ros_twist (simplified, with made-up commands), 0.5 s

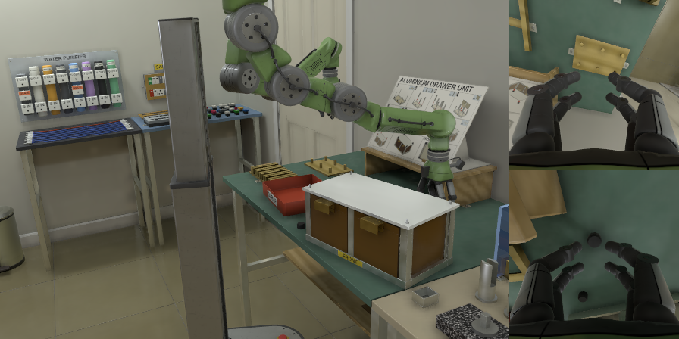R 612 -104 42, 1 0 -100, 25 -97 0, 33, tips 19 -25 146, 18 24 146, -18 24 147, -18 -25 147. L 405 449 235, 0 0 -100, -54 84 0, 40, tips 18 28 147, 18 -28 147, -18 -28 147, -18 28 147. Base. Camera 35 -1417 621, 3 95 -30, 100 -5 -6

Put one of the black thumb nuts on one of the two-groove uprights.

right_twist: {linear: {x: -0.001, y: -0.001, z: -0.049}, angular: {x: -0.01, y: 0.01, z: 0.00}}
right_gripper: {position: 0.034}
right_thumb: {thumb_x: 0.000, thumb_y: 0.000, thumb_z: 0.000}
right_index: {index_x: 0.000, index_y: 0.000, index_z: 0.000}
right_middle: {middle_x: 0.000, middle_y: 0.000, middle_z: 0.000}
right_ring: {ring_x: 0.000, ring_y: 0.000, ring_z: 0.000}
left_twist: {linear: {x: 0.023, y: -0.041, z: -0.015}, angular: {x: 0.00, y: 0.00, z: -0.01}}
left_gripper: {position: 0.040}
left_thumb: {thumb_x: 0.000, thumb_y: 0.000, thumb_z: 0.000}
left_index: {index_x: 0.000, index_y: 0.000, index_z: 0.000}
left_middle: {middle_x: 0.000, middle_y: 0.000, middle_z: 0.000}
left_ring: {ring_x: 0.000, ring_y: 0.000, ring_z: 0.000}
cmd_vel: {linear: {x: 0.000, y: 0.000}, angular: {z: 0.000}}
